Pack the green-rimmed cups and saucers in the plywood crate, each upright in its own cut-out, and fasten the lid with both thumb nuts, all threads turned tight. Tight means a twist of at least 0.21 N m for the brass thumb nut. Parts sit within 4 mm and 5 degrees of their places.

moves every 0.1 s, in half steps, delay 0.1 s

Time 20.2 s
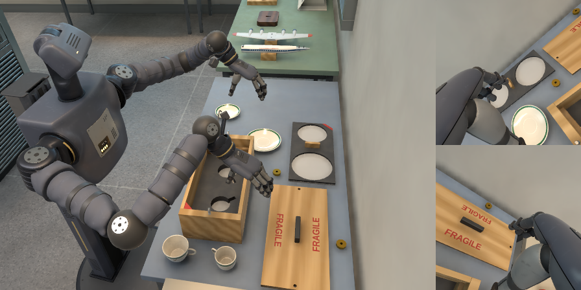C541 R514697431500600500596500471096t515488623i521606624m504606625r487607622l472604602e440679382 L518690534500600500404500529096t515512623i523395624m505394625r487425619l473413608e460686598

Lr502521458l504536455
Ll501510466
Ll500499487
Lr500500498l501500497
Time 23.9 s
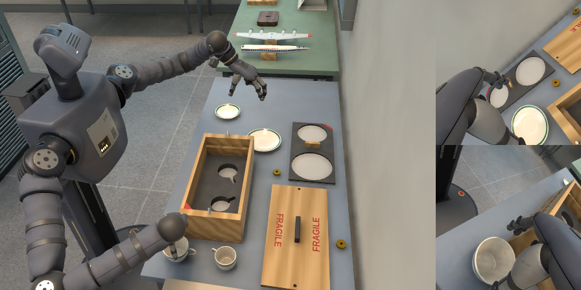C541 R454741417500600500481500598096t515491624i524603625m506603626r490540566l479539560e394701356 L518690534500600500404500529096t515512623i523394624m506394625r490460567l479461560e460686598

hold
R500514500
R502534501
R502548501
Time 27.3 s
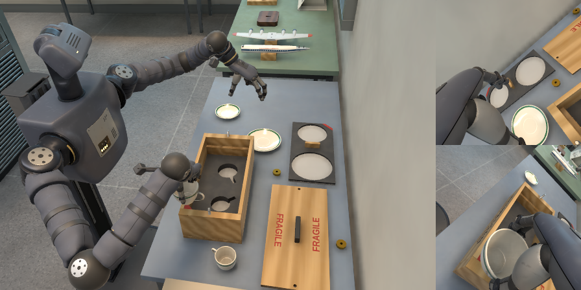C541 R468708443500600499510501600071t515504624i524590625m506590625r490541557l479541552e418691364 L518690534500600500404500529096t515512623i523394624m506394625r490460567l479461560e460686598

R560488618501540498500r500502499l500501499
R562496619501540498500
R561504621501542498500
R561512621501542498500
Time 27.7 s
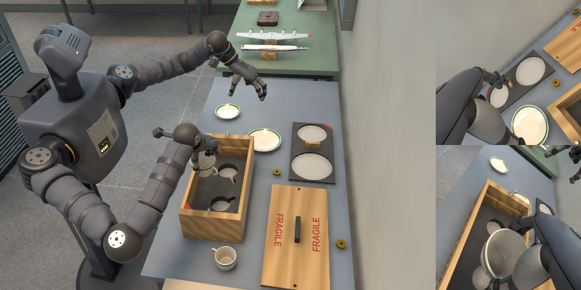C541 R481706468499600500539500592071t515504624i524590625m506590625r490543556l478542551e436687379 L518690534500600500404500529096t515512623i523394624m506394625r490460567l479461560e460687598

R560522618501540498500
R561534614501540498500
R551550594501534498500
R536566568499524497500
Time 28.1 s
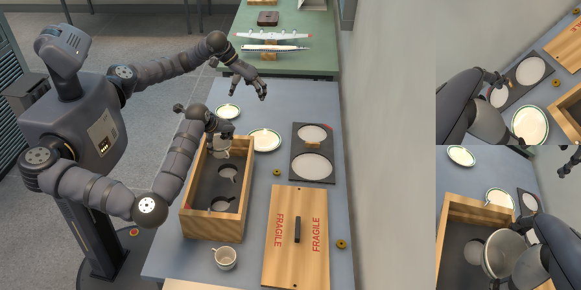C541 R493711494499600500564501577071t515504624i524590625m506590625r490543556l478542551e449685401 L518690534500600500404500529096t515512623i523394624m506394625r490460567l479461560e460687598

R521586537499514497500e501536535
R509602512e490550510
R503598499e484552496
R499576497e487538495
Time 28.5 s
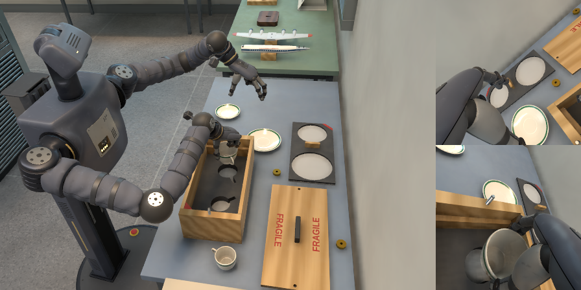C541 R497730501500600500570501571071t515504624i524590625m506590625r490543556l478542551e450692410 L518690534500600500404500529096t515512623i523394624m506394625r490460567l479461560e460686598

R499544497e490524497
Re497508498
hold
R500498500
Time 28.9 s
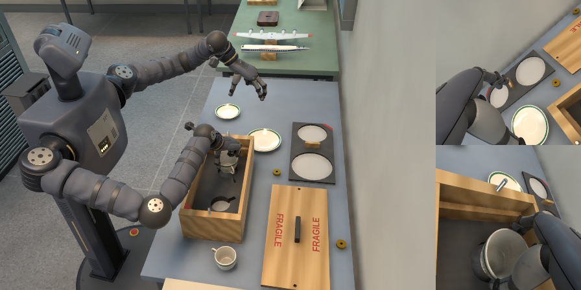C541 R497738501500600500570500571071t515504624i524590625m506590625r490543556l478542551e448698410 L518690534500600500404500529096t515512623i523394624m506394625r490460567l479461560e460686598

hold
R500508500500502500500
R497524501502504501500
R497532501
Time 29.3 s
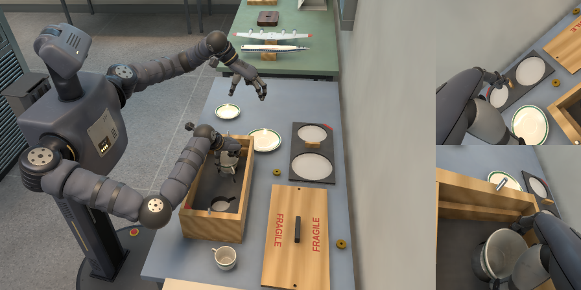C541 R497739501500600500571500570071t515504624i524590625m506590625r490543556l478542551e448698410 L518690534500600500404500529096t515512623i523394624m506394625r490460567l479461560e460686598

R498532499
R500526500
R500520500
R500512500
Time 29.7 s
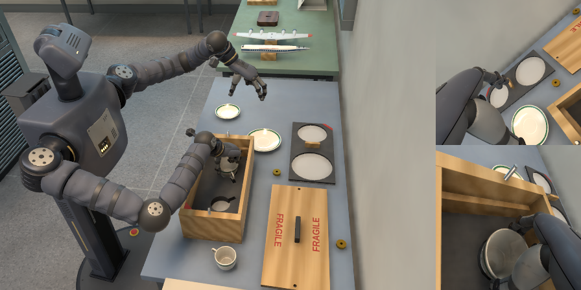C541 R497746501500600500572500570071t515504624i524590625m506590625r490543556l478542551e447702410 L518690534500600500404500529096t515512623i523394624m506394625r490460567l479461560e460686598

R498504499
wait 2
Rt501513500m500494500
Rt500506500i500496500m500497500
R500500500500498500500t500499500i500501500m500501500
Rt500499500i500502500m500502500
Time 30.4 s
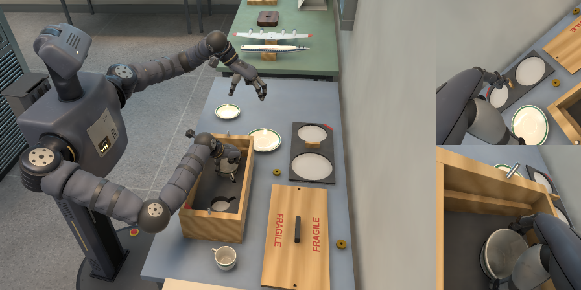C541 R497747501500600500572500570072t515503624i524590625m506590625r490543556l478542551e446703410 L518690534500600500404500529096t515512623i523394624m506394625r490460567l479461560e460686598

R500496500500502500500t500498500i500503500m500503500
R500480500t500497500i500504500m500504500
R500464500t500491500i500508500m500508500r500498502l500499502
R500460500t500491500i500508500m500507500r500499504l500499503
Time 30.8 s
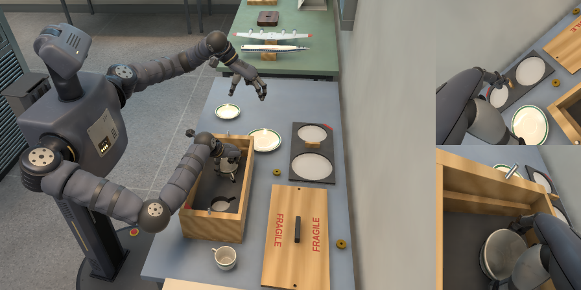C541 R497745501500600500572500569078t515500624i524593625m506594625r490543556l478542551e447702410 L518690534500600500404500529096t515512623i523394624m506394625r490460567l479461560e460686598

R500466500t500495500m500505500r500497505l501498506
R500480500r500499506l500499503
hold
R500498500r500501503l500500502
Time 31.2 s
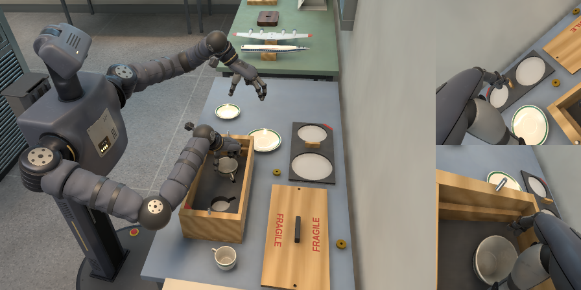C541 R497739501500600501572500569094t515492624i524602625m506601625r490540562l478540556e448699410 L518690534500600500404500529096t515512623i523394624m506394625r490460567l479461560e460686598

Rr500500502
R500496500t500505500i500495500m500496500r500500502l501499504
R500478500t500506500i500494500m500495500
R498454499t500505500i500495500m500495500r500500501
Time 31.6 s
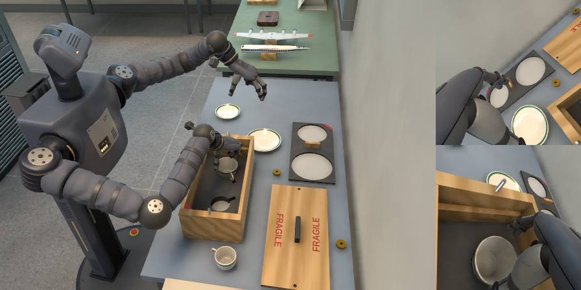C541 R497738501500600500572500569088t515495624i524598625m506599625r490540565l479539559e448699410 L518690534500600500404500529096t515512623i523394624m506394625r490460567l479461560e460686598

R498434495500498500500t500504500
R498426483500496500500t500513501i499493501m500493500r500500498l500500498
R499432449500488500500t500501500i500499500m500499500r499500500l501500500e497460455
R498446417500480500500t500497500r500500501l501500500
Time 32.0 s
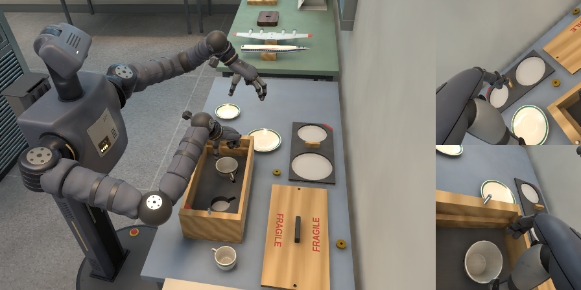C541 R497723498500600501570500571072t515505625i523592626m506592625r490540565l479539559e450693409 L518690534500600500404500529096t515512623i523394624m506394625r490460567l479461560e460686598

R497464391500474500500r500500501l500500501
R494478378500472500500
R494488375500470500500
R495494376499470502500
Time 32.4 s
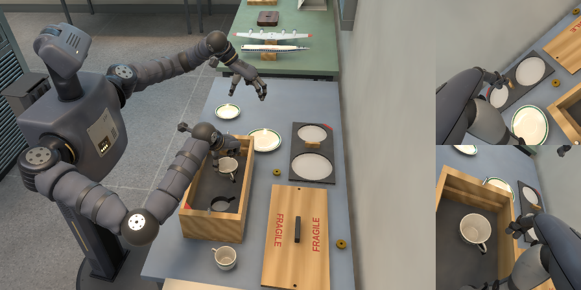C541 R496716474501600501555499583079t515500625i524594625m506594625r490540566l479539560e443689391 L518690534500600500404500529096t515512623i523394624m506394625r490460567l479461560e460686598

R495502376499470502500
R496506375499470502500
R496514375499470502500
R495518376500470500500
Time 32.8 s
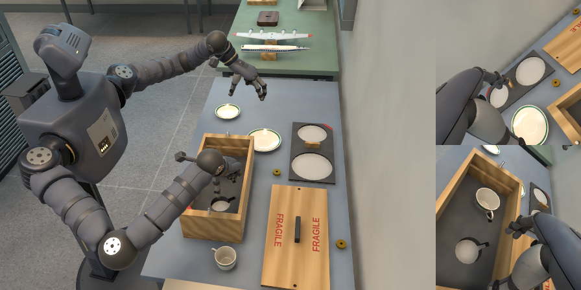C541 R495717447500600500535500594080t515500625i524594625m506594625r490540566l479539560e432690376 L518690534500600500404500529096t515512623i523394624m506394625r490460567l479461560e460686598

R494524378498470499500
R496530379498470499500e470498472
R498542389499472502500
R498554401498476499500
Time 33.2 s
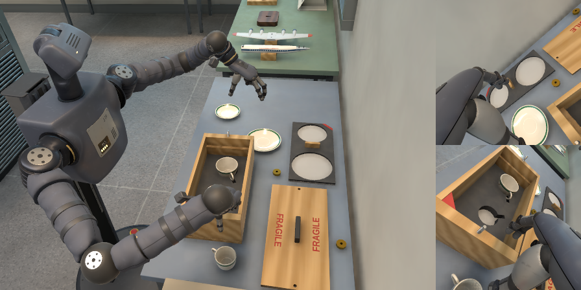C541 R494723420500600501513499599080t515500625i524594625m506594625r490540566l479539560e424692368 L518690534500600500404500529096t515512623i523394624m506394625r490460567l479461560e460686598

R497568435498484499500
R498572467500492500500
R500564488
R501548498
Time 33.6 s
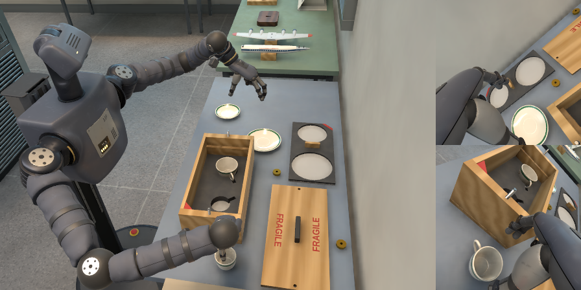C541 R493737408500600501503499600080t515500625i524594625m506594625r490540566l479539560e420696367 L518690534500600500404500529096t515512623i523394624m506394625r490460567l479461560e460686598

R499526502
R499510502
R500500500498500499500
hold
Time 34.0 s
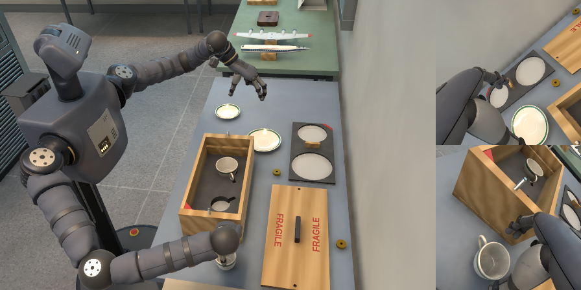C541 R493742408500600501503499600080t515500625i524594625m506594625r490540566l479539560e420699368 L518690534500600500404500529096t515512623i523394624m506394625r490460567l479461560e460686598

R500502500
R500522500
R500544500
R500552500e501514507
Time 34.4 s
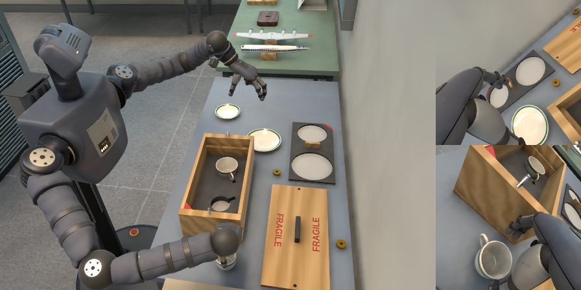C541 R493745408500600500503500600080t515500625i524594625m506594625r490540566l479539560e420699368 L518690534500600500404500529096t515512623i523394624m506394625r490460567l479461560e460686598

R500546500
R500526500500500500500
hold
hold
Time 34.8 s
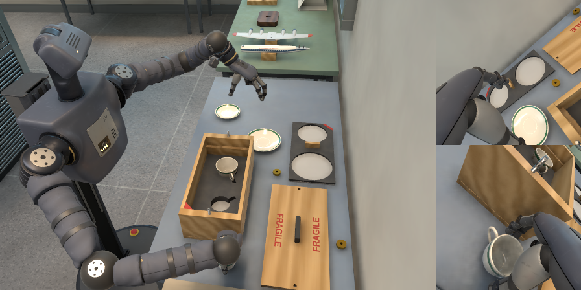C541 R494753408500600500503500600080t515500625i524594625m506594625r490540566l479539560e420702370 L518690534500600500404500529096t515512623i523394624m506394625r490460567l479461560e460686598

Rt500503500i500495500m500496500
Rt500504500m500495500
Ri500495500m500495500
Rt500504500i500495500m500495500
Rt500504500i500495500m500495500
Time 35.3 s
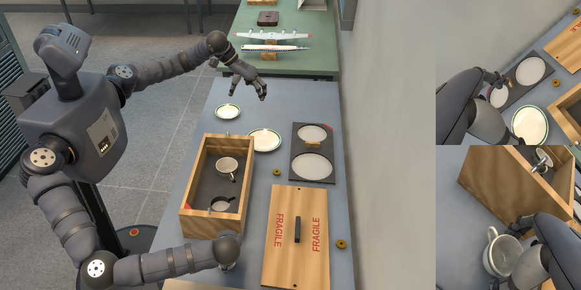C541 R493753408500600500503500600071t515503625i524589625m506590625r490540566l479539560e420702370 L518690534500600500404500529096t515512623i523394624m506394625r490460567l479461560e460686598

Ri500495500m500495500
Rt500504500i500495500m500495500
Ri500495500m500495500
Rt500504500i500495500m500495500
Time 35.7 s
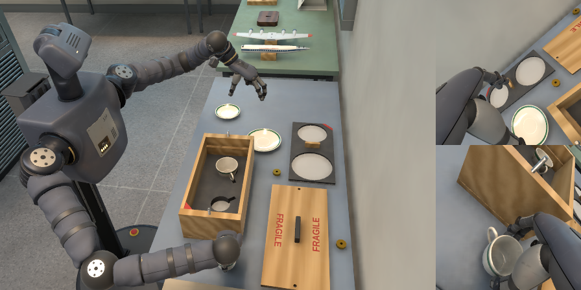C541 R493753408500600500503500600061t515507625i524583625m506584625r490540566l479539560e420702370 L518690534500600500404500529096t515512623i523394624m506394625r490460567l479461560e460686598

Rt500501500i500499500m500499500
Rt500507500i500498500m500498500r500500499l500500499
Rt500512499i499496499m500496499r500500497l501500497
R500496500t500514499i499495500m500495499
R500476500t501514499i499492500m500493499r500500497l501501497
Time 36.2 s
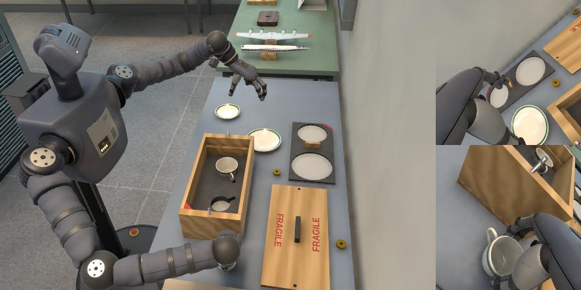C541 R493753408500600500503500600057t515509625i524581625m506582625r490540565l479539559e420702370 L518690534500600500404500529096t515512623i523394624m506394625r490460567l479461560e460686598

R500450500m500492498r500500497
R499418502r500500497l500500498
R500394504500504500500m500492499r500500497l500500498
R499384518500518500500e499456481
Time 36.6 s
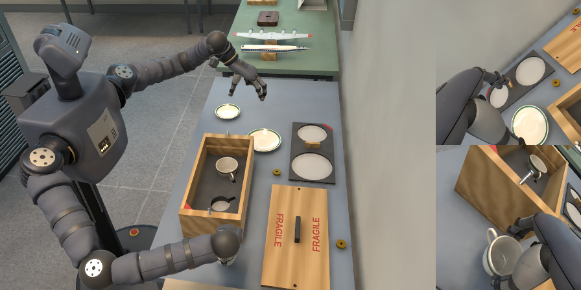C541 R494743408500600500503500600056t515509624i524580626m506581625r490540561l479540555e420699368 L518690534500600500404500529096t515512623i523394624m506394625r490460567l479461560e460686598

R497386530500534500500m500493499r500501497l500501498e492456477
R496404541500548500500e487466479
R496428548502556501500e485476482
R496450553502558501500r500501498l500501498e487480486
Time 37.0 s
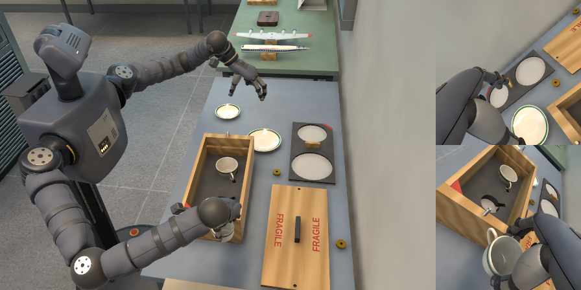C541 R493719414501600499526501597056t515509624i524580626m506581625r490541558l479540553e419690364 L518690534500600500404500529096t515512623i523394624m506394625r490460567l479461560e460686598

R496462553500560500500
R496470553502560501500
R496478553502560501500t500514499r499502499
R496486553500560500500
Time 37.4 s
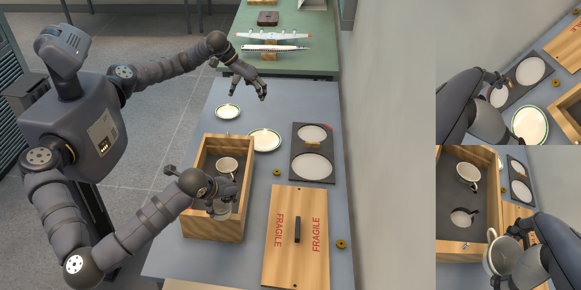C541 R492710425500600500565500576056t515509624i524580626m506581625r490542556l478541551e417686362 L518690534500600500404500529096t515512623i523394624m506394625r490460567l479461560e460686598

R498488554500560500500
R498494554502560501500
R496498553502560501500
R496502553500560500500
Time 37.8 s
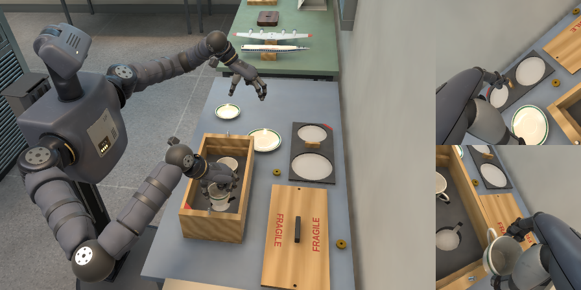C541 R492708437500600500592500540056t515509624i524580626m506581625r490543555l478541551e423683366 L518690534500600500404500529096t515512623i523394624m506394625r490460567l479461560e460686598

R496504553500560500500
R496510553500560500500
R496516553500560500500
R496524553500560500500e557486575
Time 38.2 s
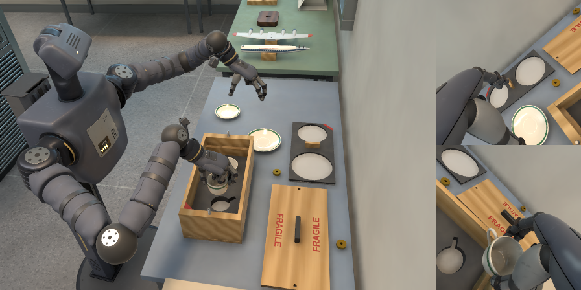C541 R491709448500600500600500496056t515509624i524580626m506581625r490543555l478541551e435683377 L518690534500600500404500529096t515512623i523394624m506394625r490460567l479461560e460686598

R497532551500556500500e550468571
R498548540500546500500e537468557
R498566529500534500500e525480541
R499586513500518500500e511512525
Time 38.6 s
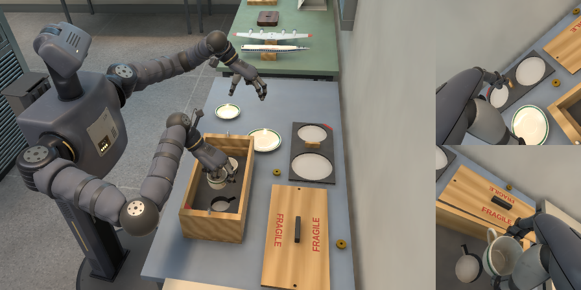C541 R490717459500600500590500457056t515509624i524580626m506581625r490543555l478541551e446678392 L518690534500600500404500529096t515512623i523394624m506394625r490460567l479461560e460686598

R500596504e500538509
R498582499
R497554498
R498526499
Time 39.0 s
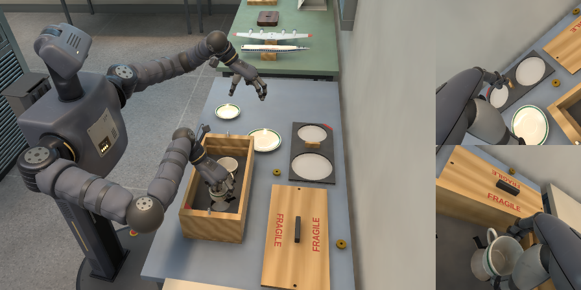C541 R490735461500600500587500450056t515509624i524580626m506581625r490543555l478541551e447683395 L519690534500600500404500529096t515512623i523394624m506394625r490460567l479461560e460686598

hold
hold
hold
R503514499502500497500
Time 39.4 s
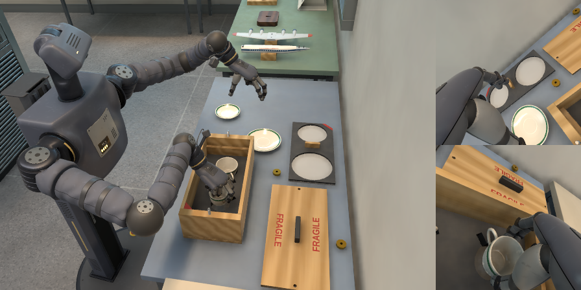C541 R490739461500600500587500450056t515509624i524580626m506581625r490543555l478541551e446686395 L518690534500600500404500529096t515512623i523394624m506394625r490460567l479461560e460686598

R505528498502500492500
R504534497
R501530498
R498524499
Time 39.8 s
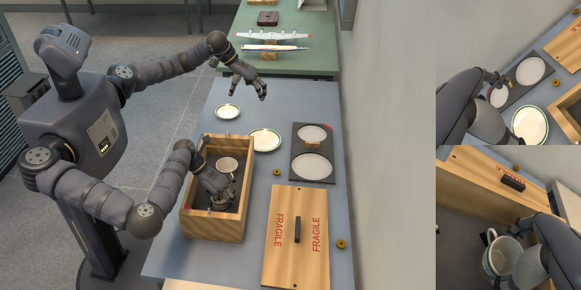C541 R491745460503600501587497450056t515509624i524580626m506581625r490543555l478541551e446689395 L518690534500600500404500529096t515512623i523394624m506394625r490460567l479461560e460686598

R499516502
R499508502
hold
hold
R500502500500502500500t501507500i500496500m500496500
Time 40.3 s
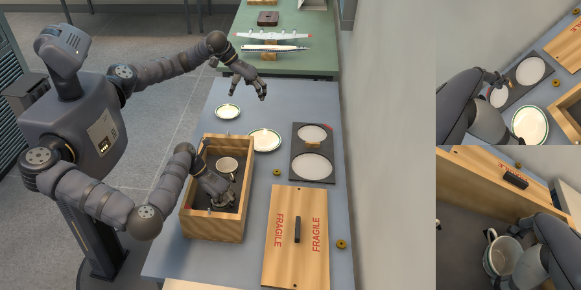C541 R491747461503600501587497450056t515509624i524580626m506581625r490543555l478541551e445691395 L518690534500600500404500529096t515512623i523394624m506394625r490460567l479461560e460686598

Rt500499500i500499500m500499500
Rt500498500i500501500m500501500
R498496499500498500500t500498500i500503500m500503500
R498482499t500497500i500504500m500504500e502484497
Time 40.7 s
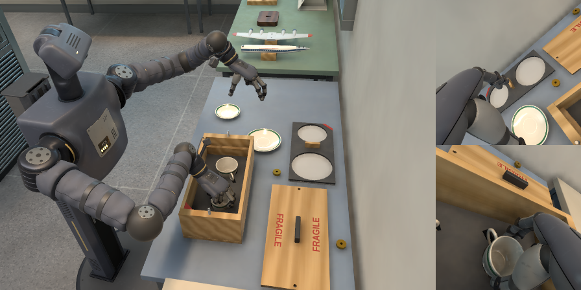C541 R491748461503600501586497449059t515507624i524581626m506582626r490543555l478541551e445691396 L518690534500600500404500529096t515512623i523394624m506394625r490460567l479461560e460686598

R500466500t500493500i500510500m500509500r500499502l500499501e505476496
R500460500r501496504l501497503
R500464500t500497500r500499505l501498505
R501478498r500499503
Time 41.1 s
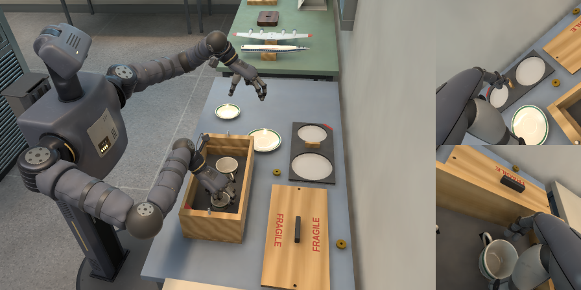C541 R491742461504600501587497450074t515501624i524590626m506590626r490541558l478540552e446687395 L518690534500600500404500529096t515512623i523394624m506394625r490460567l479461560e460687598

Rr500501504l500500502
R500500500r500500504l500500502
hold
R499500502r500500502l501500502 L501502503500498500500t500496501i500507501m500504500
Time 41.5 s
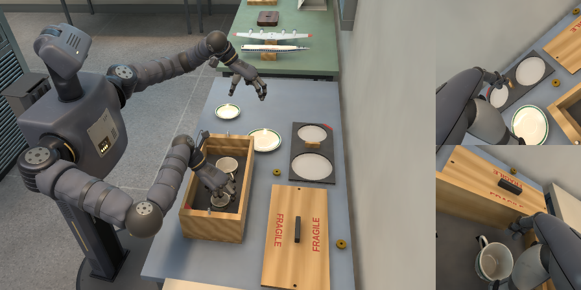C541 R491739460504600501587497450076t515501624i524592626m506592626r490541563l478539556e446686395 L518690534500600500404500529096t515512623i523394624m506394625r490460567l479461560e460687598

R500494500r500500502 L504510518500488500500t500488501i500515501m500512500
R500490500l500500502 L507522536500474500500i501514500m500512500
R500488500r500499501 L513536560500458500500t500487500i501511500m500512500
R497486501l500500501 L518548579500446500500t500488500i500512500m500512500
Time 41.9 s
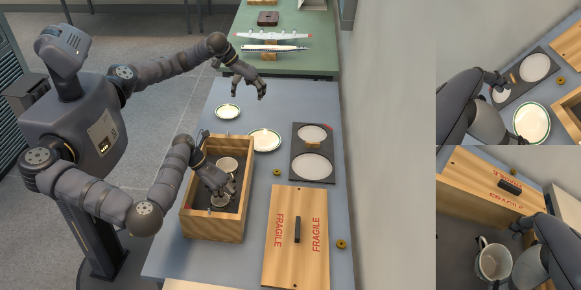C541 R491738460503600501587497450076t515501624i524592626m506592626r490541566l479539559e446686395 L519693538500600500402500520080t515502624i523409625m506404625r490460567l479461560e457686600

R500482500 L522554588500440500500t500487500i500513500m500512500
R500480500 L523556590500438500500t500487500i500512500m500512500
R500476500 L523556590500436500500t500489500i500512500m500512500
R500474500 L523556590503436499500t500490500i500505500m500512500
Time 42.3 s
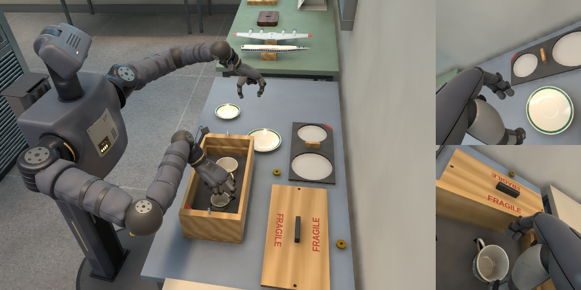C541 R491734461504600501587497450076t515501624i524592626m506592626r490540566l479539559e446684394 L524704556500600499403500477050t515487624i524424625m506419625r490460567l479461560e449685606

R500472500 L523556590503436499500t500492500i500504500m500505500
R500468500e503478499 L521556590500438500500t500497500m500504500
R500466500e503476499 L522556588500438500500t500497500
R500468500e503478499 L524556589502436501500t500495499i499504499m500505499r500500499l500500499
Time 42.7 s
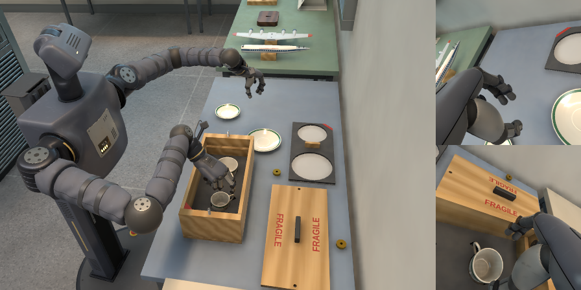C541 R491728461504600501587497450076t515501624i524592626m506592626r490540566l479539559e447681394 L529716576500600499425499434031t515476624i524431625m506429625r490460567l479461560e447686608

R500472500e503478499 L524556589502436501500t500499500i500501500m500501500e517526482
R501474498e501474498 L522556588500438500500
R500476500e501472498 L524554589501438498500
R498482499e501470498 L522556588503436499500i500499500
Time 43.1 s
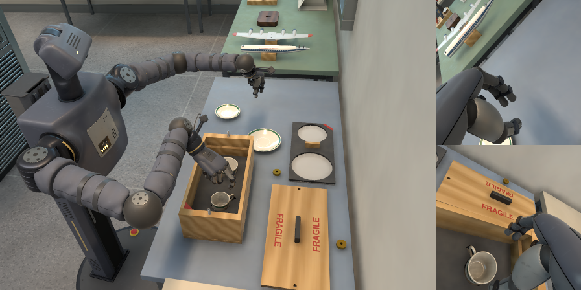C541 R491722460504600501587497450076t515501624i524592626m506592626r490540566l479539559e447675394 L534728596500600499464499407027t515474624i524433625m506432625r490460566l479461559e450691604

R500484500 L523554586502438501500
R501486498 L523552579500444500500
R500490500 L517540560500456500500
R498494499 L511524538501470498500
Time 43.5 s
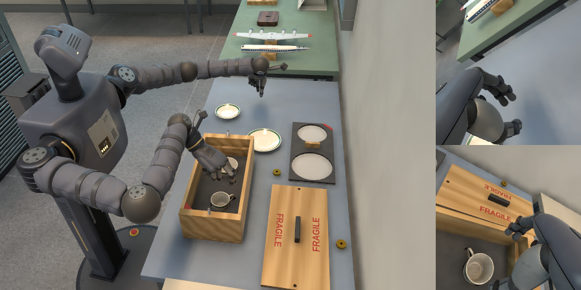C541 R491718461504600501587497450076t515501624i524592626m506592626r490540566l479539559e447671394 L539740615500600499509499400028t515475624i524432625m506432625r490460566l479461559e460697594

R498496499 L506510517501486498500
hold
hold
hold
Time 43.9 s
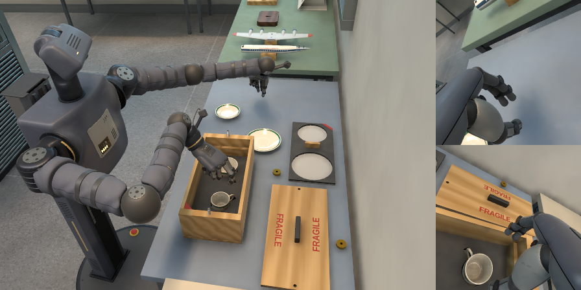C541 R491717460504600501587497450076t515501624i524592626m506592626r490540566l479539559e447670394 L540744620500600500523500403028t515475624i524432625m506432625r490460566l479461559e465697589

B500500499
R500500500 B501500491
B502500477
B504500461
